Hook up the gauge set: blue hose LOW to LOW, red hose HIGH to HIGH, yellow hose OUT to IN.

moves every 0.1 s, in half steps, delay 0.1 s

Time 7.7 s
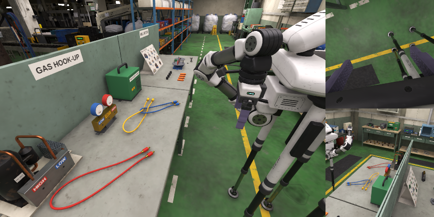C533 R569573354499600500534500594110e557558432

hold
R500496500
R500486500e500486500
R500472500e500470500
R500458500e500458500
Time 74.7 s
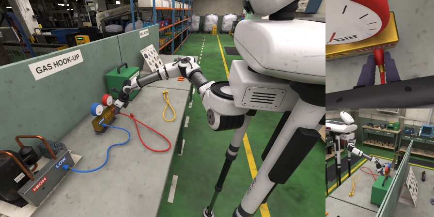C533 R424640460452587512524500597018e538560447

hold
R500498500500500500500
hold
hold
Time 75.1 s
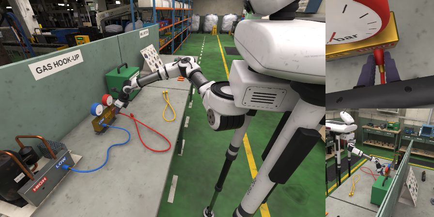C533 R424640460452587512524500597018e538560447

hold
R502500499500500500512
hold
hold
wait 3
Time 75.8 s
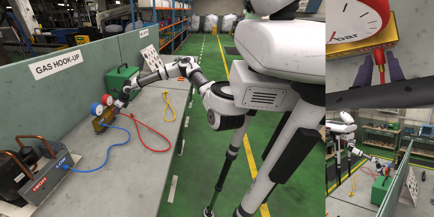C533 R424640460452587512524500597030e538560447

R500498500
R514486498
R532472494500504500500
R551464497500518500500
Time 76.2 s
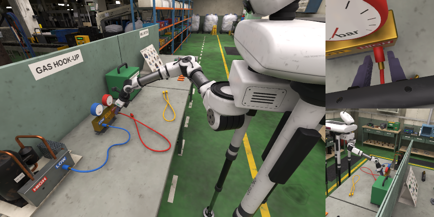C533 R426638460452587512524500597030e539559447

R565466499500532500500e546446494
R562480506500542500500e541470498
R552496511500548500500e530496503
R540510513498552501500e515518508
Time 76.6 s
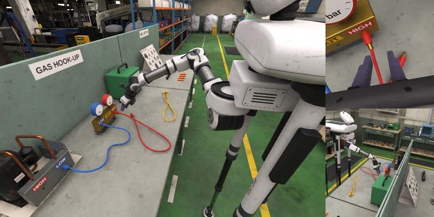C533 R439632460456586524547500588030e548549447

R536518514499554498500e499514504
R532522515499552498500
R526524515500548500500
R521522514500540500500
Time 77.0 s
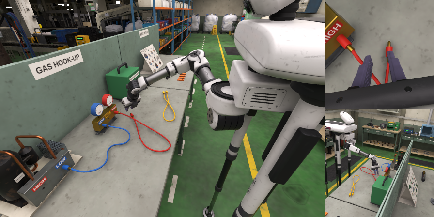C533 R446636463468587538577500564030e549552448

R516518512500532500500
R508510506500518500500
hold
hold
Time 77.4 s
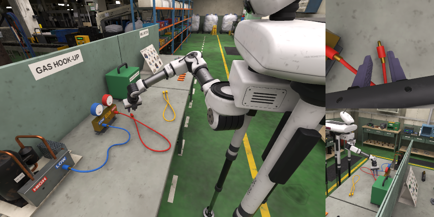C533 R449639465476587544588500548030e546553447

R495516510500498500496
R491534519500496500500
R492550515
R496554508
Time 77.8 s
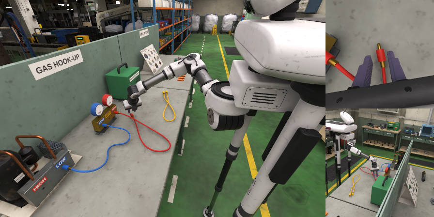C533 R447644468475587543587500549030e545556448

R498546501502498499500
R500532500
R502516499
hold
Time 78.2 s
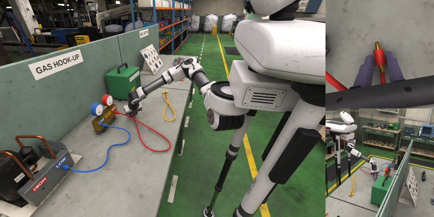C533 R447653468475586544587500550026e542562449

hold
hold
R500500500500500500474
hold
hold
